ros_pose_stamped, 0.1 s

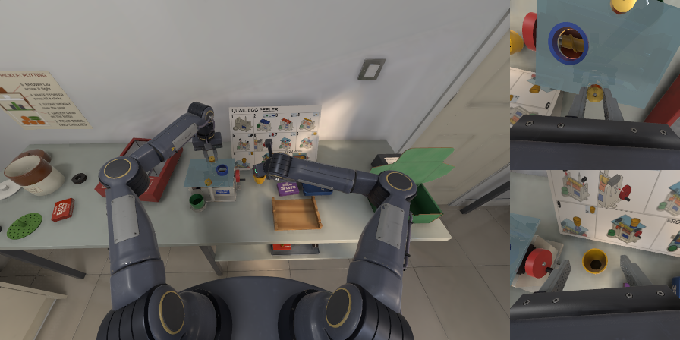R 595 -31 920, 60 22 -77, 34 -94 0, 82. L 638 189 938, -1 0 -100, -18 98 0, 25. Base. Camera 51 1 1559, 64 0 -77, 0 -100 0
right_pose: {position: {x: 0.5949, y: -0.0308, z: 0.9202}, orientation: {x: -0.926, y: -0.161, z: -0.335, w: 0.061}}
right_gripper: {position: 0.0817}
left_pose: {position: {x: 0.6377, y: 0.1891, z: 0.9384}, orientation: {x: 0.092, y: -0.996, z: -0.001, w: 0.003}}
left_gripper: {position: 0.0252}
base: {forward: 0.0000, left: 0.0000, turn_left: 0.000}

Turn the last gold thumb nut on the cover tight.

right_pose: {position: {x: 0.5949, y: -0.0310, z: 0.9201}, orientation: {x: -0.926, y: -0.161, z: -0.335, w: 0.061}}
left_pose: {position: {x: 0.6376, y: 0.1884, z: 0.9385}, orientation: {x: 0.084, y: -0.996, z: 0.003, w: 0.004}}
left_gripper: {position: 0.0372}
